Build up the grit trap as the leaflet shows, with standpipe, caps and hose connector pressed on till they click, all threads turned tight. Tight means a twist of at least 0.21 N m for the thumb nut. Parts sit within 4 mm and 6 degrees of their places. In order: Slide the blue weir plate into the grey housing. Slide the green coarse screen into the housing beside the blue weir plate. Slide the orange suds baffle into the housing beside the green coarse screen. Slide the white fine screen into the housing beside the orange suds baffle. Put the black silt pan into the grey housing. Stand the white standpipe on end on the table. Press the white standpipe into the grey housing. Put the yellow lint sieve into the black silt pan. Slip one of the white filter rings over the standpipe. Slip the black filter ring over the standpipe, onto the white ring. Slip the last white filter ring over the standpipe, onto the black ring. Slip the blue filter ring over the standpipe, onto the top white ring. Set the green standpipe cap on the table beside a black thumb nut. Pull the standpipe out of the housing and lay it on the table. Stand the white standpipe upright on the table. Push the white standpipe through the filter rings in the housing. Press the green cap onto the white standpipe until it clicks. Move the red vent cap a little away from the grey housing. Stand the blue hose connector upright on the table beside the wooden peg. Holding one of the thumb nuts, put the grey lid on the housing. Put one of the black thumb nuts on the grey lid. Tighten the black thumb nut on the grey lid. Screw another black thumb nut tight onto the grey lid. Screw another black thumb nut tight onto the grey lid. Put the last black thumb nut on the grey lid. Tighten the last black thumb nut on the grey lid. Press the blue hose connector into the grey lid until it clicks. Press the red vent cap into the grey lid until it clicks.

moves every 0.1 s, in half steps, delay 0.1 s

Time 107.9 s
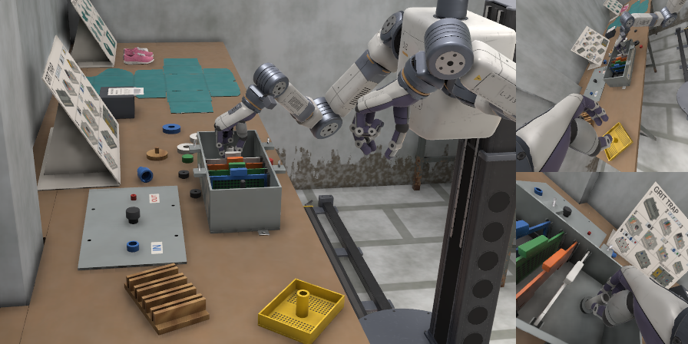C524 R484673669499600500401499484005t519532624i516560626m507545563r490543556l478541551e548668732 L555610527500600500577500437024t515472624i524434625m506434625r490460566l479461560e641601522

hold
hold
hold
R501514502t499518494i503481493
R500512500t500500501i500499500
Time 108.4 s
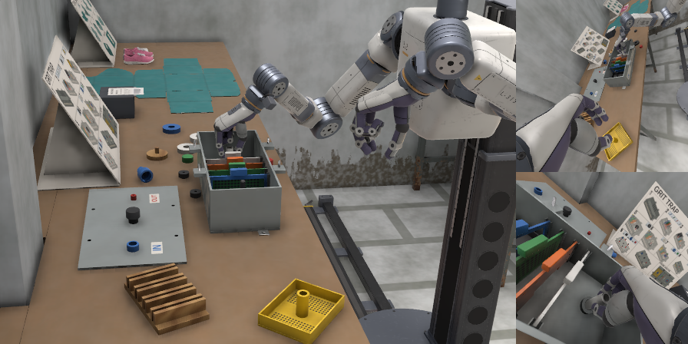C524 R484673669499600500401499484005t518532624i515560626m507545563r490543556l478541551e549668732 L555610527500600500577500437024t515472624i524434625m506434625r490460566l479461560e641601522

R498508501t500498500i500502500
R498506501t500496500i499504500
R500500500t499491499i499511499m500500502r500499502l500499502
R500496500t498490500m500498506r500496503l500499504
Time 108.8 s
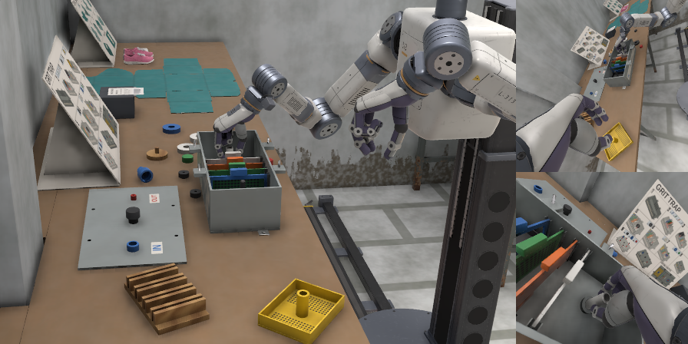C524 R483674669500600500401500484013t518527624i515565626m507545563r490543556l478541552e548668732 L554610527500600500577500437024t515472624i524434625m506434625r490460566l479461560e641601522

R499494498t497495500i500506500m499499504r500498506l500499503
R499494498t498500500m499499508r500499504l501499505
Rt499502500r500500503
R500496500m500500502r500500502l501499504
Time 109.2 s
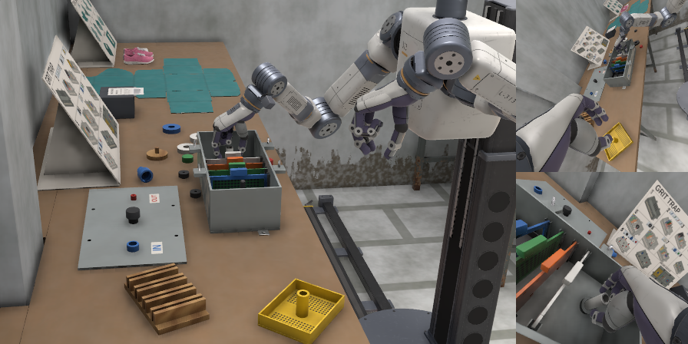C524 R483673669500600500401500484021t516522624i515572626m506543570r490540561l478540556e548668731 L554610527500600500577500437024t515472624i524434625m506434625r490460566l479461560e641601522

R500496500m500500502r500500502l500500502
Rm500500502r500500502
Rr500500502l500500501
R498500501r500500502
Rr500500502
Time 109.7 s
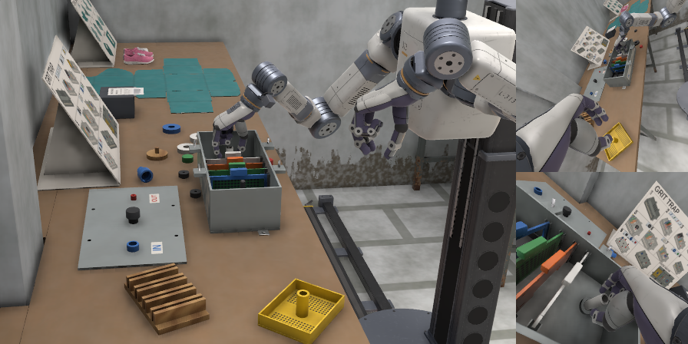C524 R483672669500600500401500484020t516523624i515571626m506543573r490540564l478539559e548668731 L554610527500600500577500437024t515472624i524434625m506434625r490460566l479461560e641601522

hold
R500496500 Lt500506500i500494500m500494500
R500478500 L493502498500498500500t500507500i500493500
R501454502 L485508495
R502432509 L472538489502496499500i500498500
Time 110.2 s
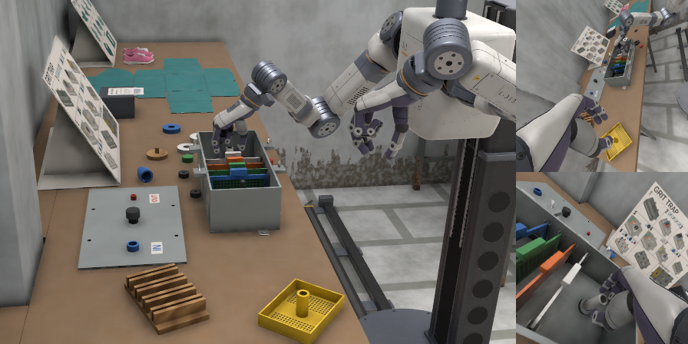C524 R483669669500600500401500484020t516523624i515571626m506543574r490540566l478539560e545666730 L553610527500600500578500437034t515478625i524428625m506429625r490460566l479461560e640601522

R507420523 L462572483502494499500
R515430551 L457590481500494500500
R523450578 L457592481498494501500
R527466596e516488573 L460590484498494501500
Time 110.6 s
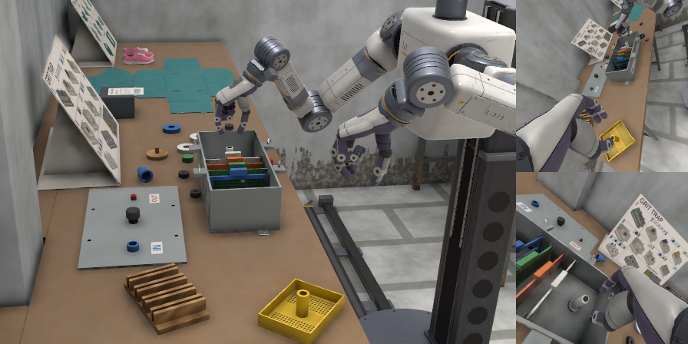C524 R485654677500600500401500484020t516523624i515571626m506543574r490540566l478539560e542662735 L545626523501600501580500440037t515479624i524427625m506428625r490460566l479461560e638600521

R528474603500498500500e522474605 L459590486498494501500
R529480604e531454631 L456592483498494501500
R530480606e543436642 L457594481500494500500
R529478604e559426639 L457592481501494502500
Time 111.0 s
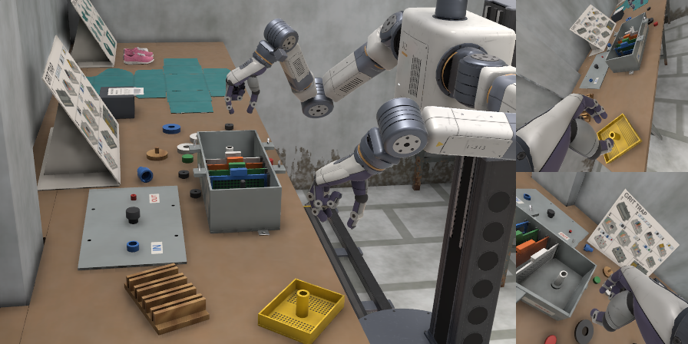C524 R491649696499600500401499483020t516523624i515571626m506543574r490540566l478539560e546657753 L537643520501600500582500443037t515479624i524427625m506428625r490460566l479461560e634601521

R529478604e571436616 L459590483500494503500
R529478601499498498500 L460584484498494501500
R531478603 L464580486498494501500
R529478604e584478552 L475562490
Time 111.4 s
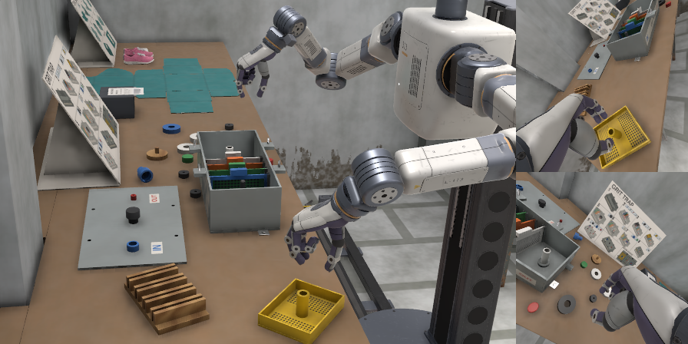C524 R498644721499600500402499482020t516523624i515571626m506543574r490540566l478539560e566642782 L527664516500600501585500447037t515479624i524427625m506428625r490460566l479461560e623603519

R529478604e576500530 L488542495500498500500
R529478604e563518509 L496520498
R529478604e551526498
R528480600502500499500e548512504
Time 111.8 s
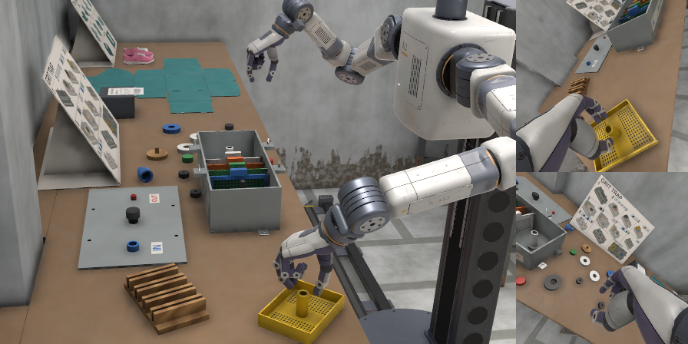C524 R504639744499600499402499482020t516523624i515571626m506543574r490540566l478539560e580645786 L525672515500600501586500449037t515479624i524427625m506428625r490460566l479461560e620604519

R526482594e543498510
R519486574e531496508
R512490548e522494507
R507496523e514492507
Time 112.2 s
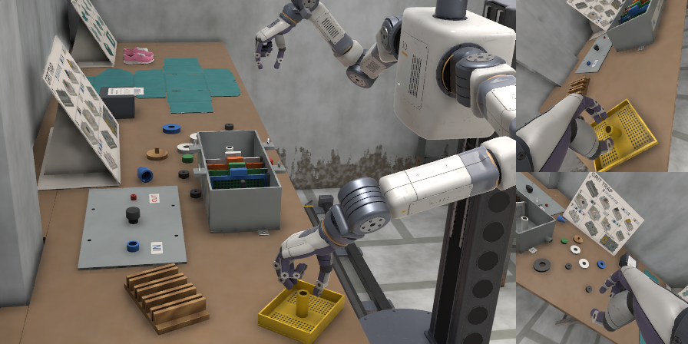C524 R509635761500600500402500481020t516523624i515571626m506543574r490540566l478539560e588644787 L525672515500600501586500449037t515479624i524427625m506428625r490460566l479461560e620604519

hold
hold
hold
L501514502498500501500t500494500i500505500m500505500
